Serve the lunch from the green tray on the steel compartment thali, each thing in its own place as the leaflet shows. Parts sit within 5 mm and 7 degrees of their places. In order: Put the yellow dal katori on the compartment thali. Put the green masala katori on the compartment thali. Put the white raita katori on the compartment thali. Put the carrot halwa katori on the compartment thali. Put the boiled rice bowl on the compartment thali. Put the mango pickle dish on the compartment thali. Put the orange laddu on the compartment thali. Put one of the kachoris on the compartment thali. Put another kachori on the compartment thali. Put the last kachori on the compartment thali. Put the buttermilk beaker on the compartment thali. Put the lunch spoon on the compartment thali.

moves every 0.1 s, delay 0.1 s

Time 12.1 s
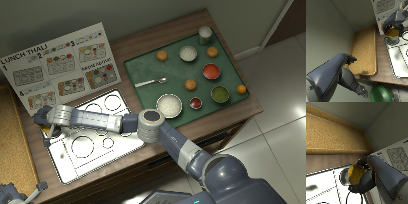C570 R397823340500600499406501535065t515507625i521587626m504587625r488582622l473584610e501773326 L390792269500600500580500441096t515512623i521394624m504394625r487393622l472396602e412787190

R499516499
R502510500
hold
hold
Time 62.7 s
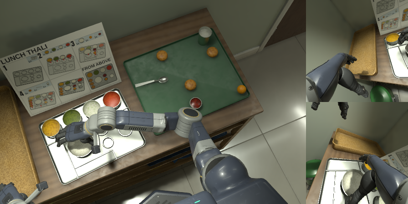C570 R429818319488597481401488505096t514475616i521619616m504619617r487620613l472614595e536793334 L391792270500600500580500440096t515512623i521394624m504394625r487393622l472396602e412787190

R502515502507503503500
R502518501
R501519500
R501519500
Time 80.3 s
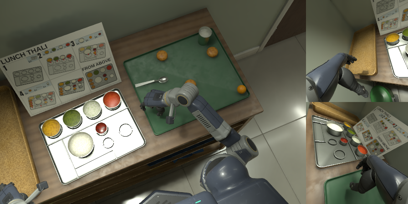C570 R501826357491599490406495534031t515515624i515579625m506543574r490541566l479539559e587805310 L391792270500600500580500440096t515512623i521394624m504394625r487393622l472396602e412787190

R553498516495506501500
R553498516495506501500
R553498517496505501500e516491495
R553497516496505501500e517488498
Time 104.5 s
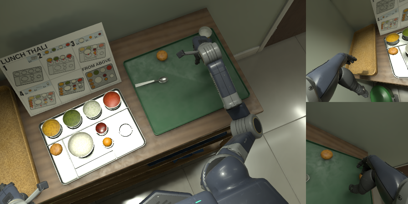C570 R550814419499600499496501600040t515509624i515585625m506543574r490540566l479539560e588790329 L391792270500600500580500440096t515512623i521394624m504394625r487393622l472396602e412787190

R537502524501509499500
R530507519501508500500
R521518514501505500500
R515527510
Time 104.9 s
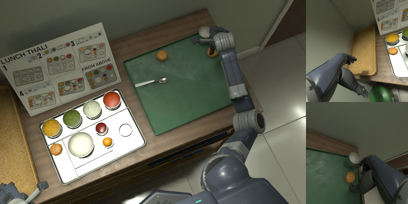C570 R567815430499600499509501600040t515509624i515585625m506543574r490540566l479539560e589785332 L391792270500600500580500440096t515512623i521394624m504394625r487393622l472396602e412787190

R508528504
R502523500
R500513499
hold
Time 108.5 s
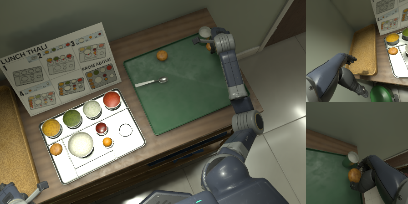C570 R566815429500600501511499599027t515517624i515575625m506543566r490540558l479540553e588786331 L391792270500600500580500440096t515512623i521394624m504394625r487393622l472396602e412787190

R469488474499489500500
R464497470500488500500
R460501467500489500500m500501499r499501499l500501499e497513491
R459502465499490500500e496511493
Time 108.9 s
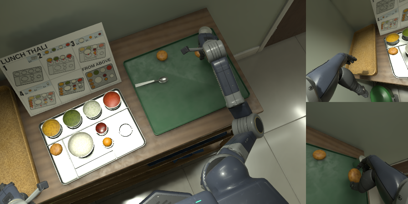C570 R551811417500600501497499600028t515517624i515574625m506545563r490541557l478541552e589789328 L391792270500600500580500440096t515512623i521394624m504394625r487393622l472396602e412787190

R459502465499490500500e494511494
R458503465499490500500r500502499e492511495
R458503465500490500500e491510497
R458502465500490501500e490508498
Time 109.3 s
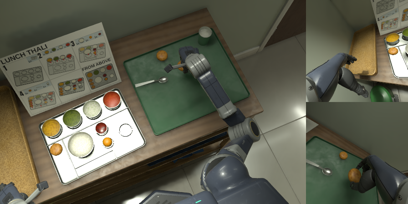C570 R532812402501600500482500598028t515517624i515574625m506545563r490543556l478542551e586795325 L391792270500600500580500440096t515512623i521394624m504394625r487393622l472396602e412787190

R458502465499491501500e488507500
R458502466499491500500e486506502
R459503466500490500500e485505504
R459502465500490500500e485504504
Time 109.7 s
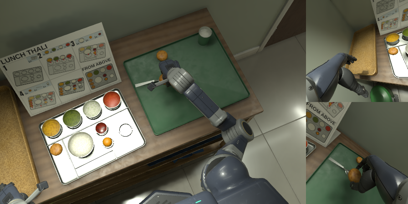C570 R512814387500600500467500594028t515517624i515575625m506545563r490543556l478542551e581798325 L391792270500600500580500440096t515512623i521394624m504394625r487393622l472396602e412787190

R459502465499490500500e482502506
R458502466499490500500e481501507
R458502466500491501500e479500508
R459502466500491501500e477500508
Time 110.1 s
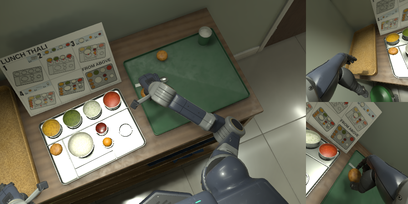C570 R496815374501600500455500589028t515517624i515575625m506545563r490543556l478542551e573799327 L391792270500600500580500440096t515512623i521394624m504394625r487393622l472396602e412787190

R459503465500490500500e475499508
R459502465500490500500e473497509
R459502466500491500500e471496508
R459502466500491501500e469496507
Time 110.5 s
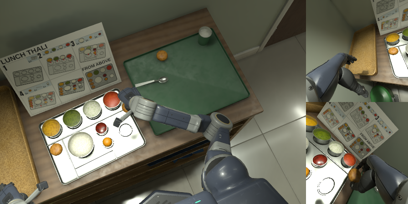C570 R474816358501600500441500581028t515517624i515575625m506545563r490543556l478542551e563799331 L391792270500600500580500440096t515512623i521394624m504394625r487393622l472396602e412787190

R459502465500490501500e468495506
R459502465500490500500e466494504
R459502466500490500500e465492502
R459502466500491501500e465492500
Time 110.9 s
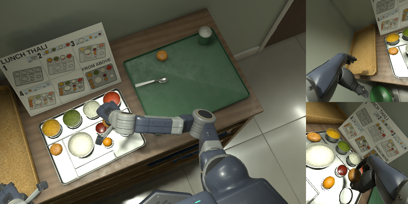C570 R455817343501600500429500571028t515517624i515575625m506545563r490543556l478542551e548796334 L391792270500600500580500440096t515512623i521394624m504394625r487393622l472396602e412787190

R460502466500491501500e464491498
R460502466500490501500e463491496
R459502466500490501500e463490494
R459502466500491501500e462489490
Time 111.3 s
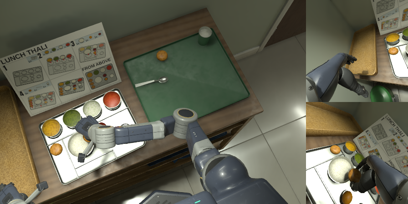C570 R436819328501600500420500560028t515517624i515575625m506545563r490543556l478542551e531792334 L391792270500600500580500440096t515512623i521394624m504394625r487393622l472396602e412787190

R460501466499491501500e463488488
R462501467499490501500e466488486
R465502470500490501500e469489485
R473505478500492501500
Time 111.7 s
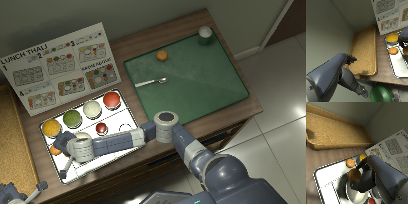C570 R418820313501600500412501547028t515517624i515575625m506545563r490543556l478542551e515787329 L391792269500600500580500440096t515512623i521394624m504394625r487393622l472396602e412787190

R483508486500495501500
R490514491
R493519494
R497520496
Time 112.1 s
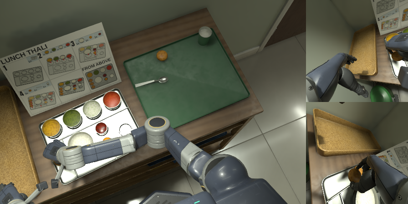C570 R410825307500600500409501542028t515517624i515575625m506545563r490543556l478542551e507785324 L391792270500600500580500440096t515512623i521394624m504394625r487393622l472396602e412787190

R500518499t502509499
R501510500
hold
hold
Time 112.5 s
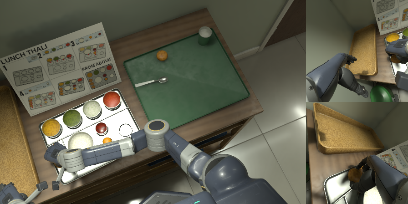C570 R409832306500600500409500542028t516517624i515574625m506545563r490543556l478542551e507788321 L391792269500600500580500440096t515512623i521394624m504394625r487393622l472396602e412787190

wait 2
R502499501
Rt500509499
hold
R502499500
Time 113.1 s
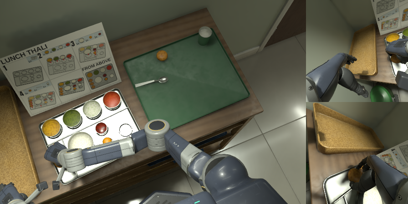C570 R409832307500600500409500542028t516517624i515575625m506545563r490543556l478542551e508788322 L391792269500600500580500440096t515512623i521394624m504394625r487393622l472396602e412787190

hold
hold
R502504500
R502508500
R502508500
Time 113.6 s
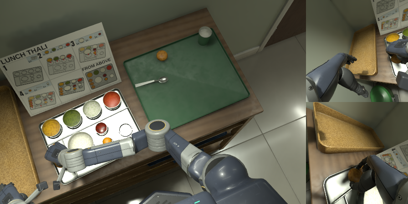C570 R409833307500600500409500542028t516517624i515575625m506545563r490543556l478542551e508789321 L391792269500600500580500440096t515512623i521394624m504394625r487393622l472396602e412787190

R502507500t499506499i500493499
Rt500502500i500498500
R501501500t500499500i500501500
Rt500498500i500502500
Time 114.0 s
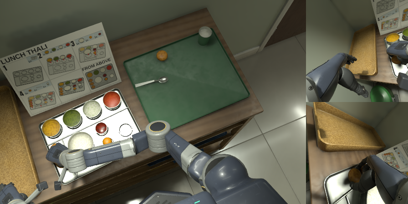C570 R409836307500600500409500542030t515515625i515576626m506545563r490543556l478542551e509790321 L391792269500600500580500440096t515512623i521394624m504394625r487393622l472396602e412787190

Rt500497500i500503500
Rt500496500i500504500
Rt500496500i500505500m500499505r500498504l500498504
Rt500499500m500498507l500499503
R502497499m500499508r500498507l501498506
R502488500m500500506r500500504l501500503e498493504
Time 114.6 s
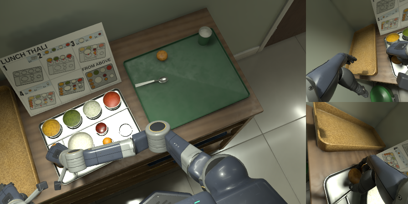C570 R409836307500600500409500542036t515511624i515581626m506544567r490541559l478540553e508790321 L391792270500600500580500440096t515512623i521394624m504394625r487393622l472396602e412787190

R503478502t500497500i501503500m500500505r500500502l500500503
R507471507r500500502l500500502
R513468513500501500500i500503500r500500502
R516476517500505500500
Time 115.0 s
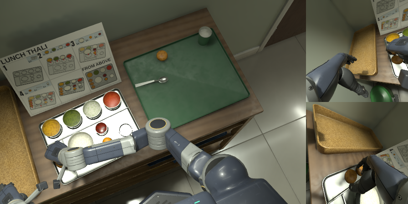C570 R410828308500600500409500542039t515510624i515584626m506543574r490541563l478540557e509787324 L391792269500600500580500440096t515512623i521394624m504394625r487393622l472396602e412787190

R518488521500511500500r500500502l501500501
R524496528500514500500e515503510
R530500534500515499500l500499501e522505513
R533501538500516499500r500499501l500499501e525508511
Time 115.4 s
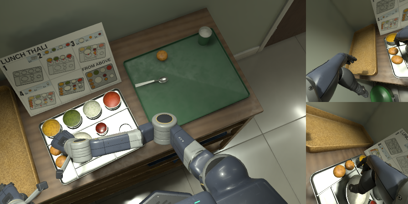C570 R419821318500600500416500554040t515509624i515585626m506543574r490541565l479540559e515787328 L391792269500600500580500440096t515512623i521394624m504394625r487393622l472396602e412787190

R534500540500516500500e526509509
R535500540500516500500e526508509
R534501540500516500500e525507507
R534501540500515499500e524506505
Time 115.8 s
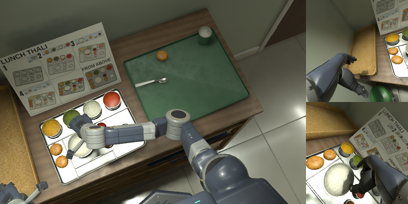C570 R434821335500600500432500573041t515509624i515585626m506543574r490540566l479539560e527791333 L391792270500600500580500440096t515512623i521394624m504394625r487393622l472396602e412787190

R534500540500515499500e523505505
R534501540501516500500e522504504
R534501539501516500500e521503503
R534500539500516500500e519502503
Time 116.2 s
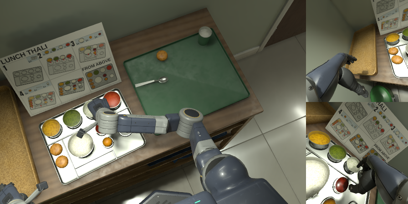C570 R447822351500600500449500586041t515509624i515585626m506543574r490540566l479539560e538794334 L391792269500600500580500440096t515512623i521394624m504394625r487393622l472396602e412787190

R534500540500516500500e517502503
R534501540500515499500e516501502
R534501539500515499500e514499502
R534501539500516500500e513498503
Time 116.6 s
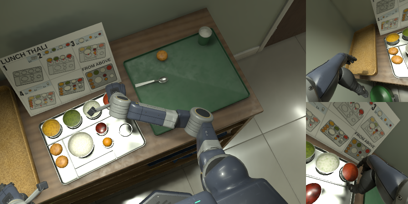C570 R464822370500600500474500596041t515509624i515585626m506543574r490540566l479539560e546795335 L391792270500600500580500440096t515512623i521394624m504394625r487393622l472396602e412787190

R534500540501516500500e511497503
R534500540501516500500e509496504
R534500539500516500500e508495505
R534500539500515500500e506494505
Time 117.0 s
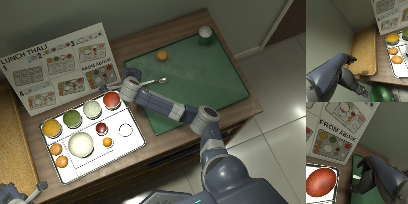C570 R477823386500600500495500600041t515509624i515585626m506543574r490540566l479539560e552794336 L391792270500600500580500440096t515512623i521394624m504394625r487393622l472396602e412787190

R534500539501515500500e504492506
R534500540501516500500e502490507
R534500539500516500500e499488508
R533500539500516500500e497486509
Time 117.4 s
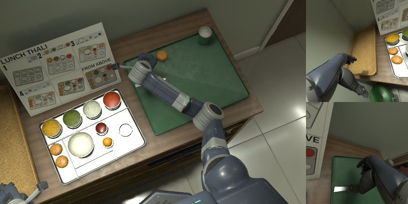C570 R494824406500600500522500597041t515509624i515585626m506543574r490540566l479539560e554790339 L391792270500600500580500440096t515512623i521394624m504394625r487393622l472396602e412787190

R532500538501515500500e495485510
R529500534501514500500e492485509
R524501527501513500500e490486508
R516507517501508500500e492492505
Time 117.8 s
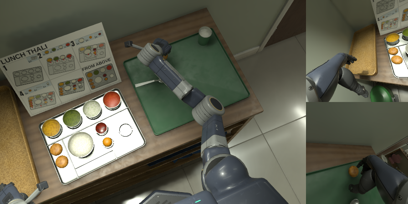C570 R509824423500600499544501590041t515509624i515585626m506543574r490540566l479539560e552784343 L391792270500600500580500440096t515512623i521394624m504394625r487393622l472396602e412787190

R509512509
R503508503
hold
hold
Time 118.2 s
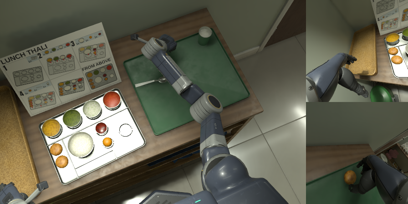C570 R513828428500600500551500586041t515509624i515585626m506543574r490540566l479539560e551782344 L391792270500600500580500440096t515512623i521394624m504394625r487393622l472396602e412787190

hold
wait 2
R500500498
hold
hold
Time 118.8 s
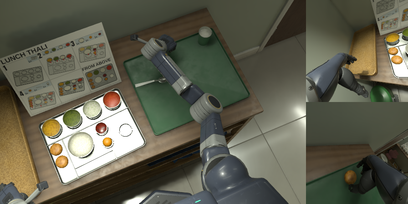C570 R513828428500600500551500586041t515509624i515585626m506543574r490540566l479539560e551783344 L391792270500600500580500440096t515512623i521394624m504394625r487393622l472396602e412787190

hold
R501507499
R501514499
R500517499
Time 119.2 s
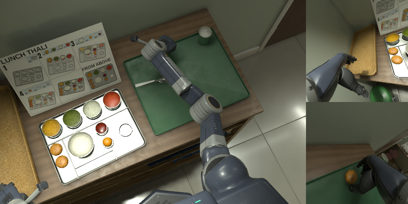C570 R513830428500600500551500586041t515509624i515585626m506543574r490540566l479539560e551783344 L391792270500600500580500440096t515512623i521394624m504394625r487393622l472396602e412787190

R500515499
R501509499
hold
hold
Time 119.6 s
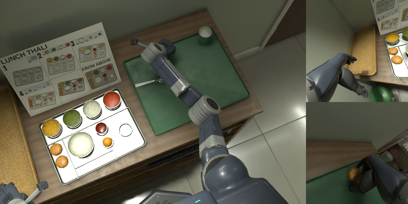C570 R513836428500600500551500586041t515509624i515585626m506543574r490540566l479539560e550785342 L391792270500600500580500440096t515512623i521394624m504394625r487393622l472396602e412787190

Rt500504500i500496500
Rt500511500i500489500
Rt500511500i500489500
Rt500510500i500489500
Rt500499500i501498500
Rt500503499i501494499m500500499r500500498l500500499
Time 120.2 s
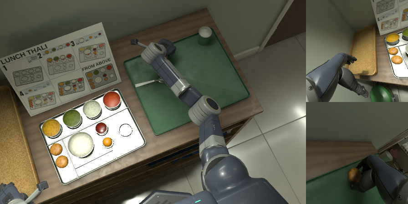C570 R513836428500600500551500586029t515516625i515577626m506543574r490540566l479539560e550785342 L391792270500600500580500440096t515512623i521394624m504394625r487393622l472396602e412787190

Rt500506498i501491498m500500497r500500497l501500497
R501498499t500508499i500492499
R500495499t501510499i501492499m500500497r500500497l501501497
R499486497i501492499m500500497r500500497l501501497
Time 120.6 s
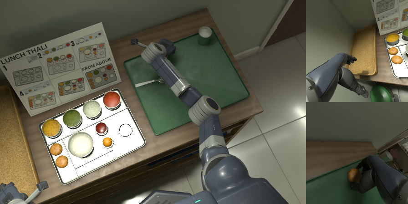C570 R513836428500600500551500586028t515516624i515574625m506544572r490540564l479539557e550785342 L391792270500600500580500440096t515512623i521394624m504394625r487393622l472396602e412787190

R497478493500499500500t501510499i501491499m500500497
R492479483500495500500m500500497r500500497l500500498
R484486471500490500500m500500497l500500498e512510495
R478492461500486499500e513514491
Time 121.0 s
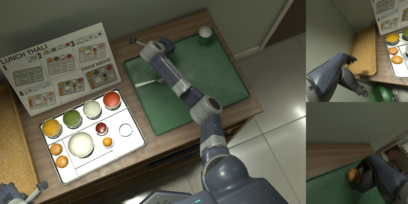C570 R511828424500600500548500588027t515517624i515575626m506544568r490540561l479540555e552785342 L391792270500600500580500440096t515512623i521394624m504394625r487393622l472396602e412787190

R474496455499484499500m500500497r500501497l500501498e510516488
R472497452499483500500e506516488
R472497452499484500500e504514489
R472496453499485500500m500501498r500501499l500501499e500512491
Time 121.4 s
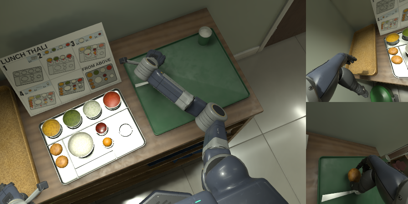C570 R501826408500600500529499596027t515517624i515575626m506544565r490540558l479540552e557792337 L391792270500600500580500440096t515512623i521394624m504394625r487393622l472396602e412787190

R471497454499485500500e496510492
R471497455500486500500e494507494
R472496457500486500500r499501499e493505496
R473497459499484500500e493504497
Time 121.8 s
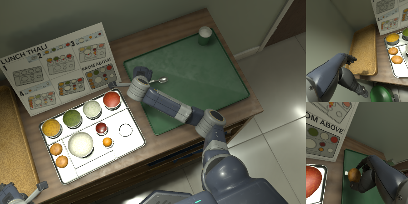C570 R488824388500600500506500600027t515517624i515575626m506545563r490541557l478541551e556797334 L391792270500600500580500440096t515512623i521394624m504394625r487393622l472396602e412787190

R473497460499482500500e492502498
R471496459499482500500e490501498
R469496457500483500500e486500499
R469496456500484501500e483499500
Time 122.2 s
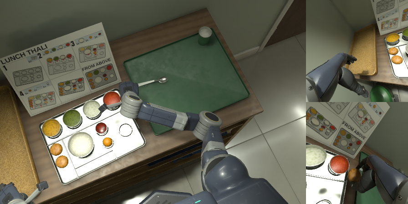C570 R473823368501600500478500597028t515517624i515575626m506545563r490542556l478541551e552798332 L391792270500600500580500440096t515512623i521394624m504394625r487393622l472396602e412787190

R469497456499484501500e481498501
R468496457499484500500e478496501
R468496457500483500500e476495500
R469496457500483500500e476495499
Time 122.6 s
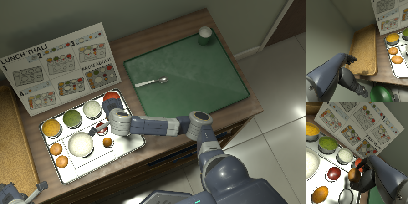C570 R458821349500600500454500589028t515517624i515575626m506545563r490542556l478541551e544797333 L391792270500600500580500440096t515512623i521394624m504394625r487393622l472396602e412787190

R469496457500484500500e474494498
R469496456500484501500e473492497
R469495456500484501500
R469496457499484500500
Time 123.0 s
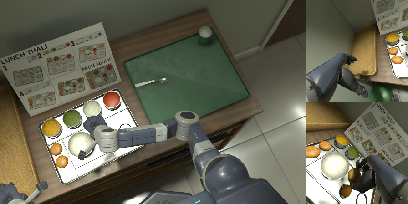C570 R443820330500600501433500574028t515517624i515575626m506545563r490542556l478541551e532794332 L391792270500600500580500440096t515512623i521394624m504394625r487393622l472396602e412787190

R469496457499483500500
R469496457500483501500e471489492
R470495458500484501500e472487491
R476497465499484501500e478490491
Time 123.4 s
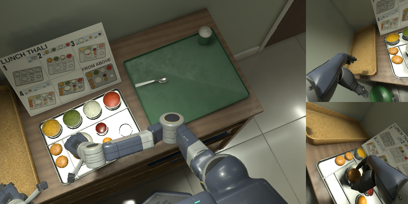C570 R428818311501600500416500555028t515517624i515575626m506545563r490542556l478541551e518790329 L391792269500600500580500440096t515512623i521394624m504394625r487393622l472396602e412787190

R482500473499485501500
R486506479500490501500
R489511483500495501500
R492519488
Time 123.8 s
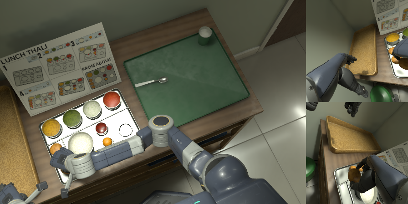C570 R418819298501600500407500536028t516517624i515575626m506545563r490542556l478541551e510787325 L391792269500600500580500440096t515512623i521394624m504394625r487393622l472396602e412787190

R495524492
R498523496
R501520499
R502511500
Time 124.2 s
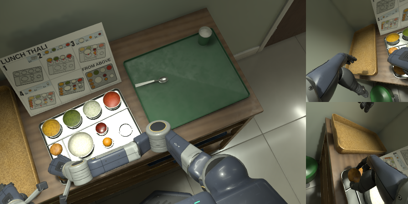C570 R415829294500600500406500535028t516517624i515575626m506545563r490542556l478541551e509790321 L391792269500600500580500440096t515512623i521394624m504394625r487393622l472396602e412787190

R502503500
hold
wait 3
R502499501
hold
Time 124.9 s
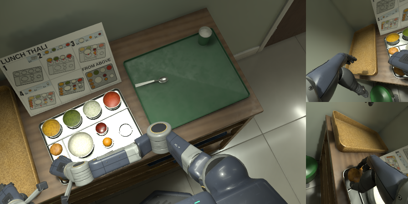C570 R415832294500600500406500535028t516517624i515575626m506545563r490542556l478541551e510792320 L391792269500600500580500440096t515512623i521394624m504394625r487393622l472396602e412787190

hold
hold
R501503500e499498502
R501506501
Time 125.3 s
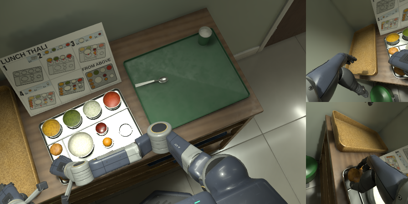C570 R415832294500600500406500535028t516517624i515575626m506545563r490542556l478541551e510792320 L391792269500600500580500440096t515512623i521394624m504394625r487393622l472396602e412787190

R501507501
R501507500t501507499i501493499r500501500
R501504499t500502500i500498500
Rt500499500i500501500r500499500
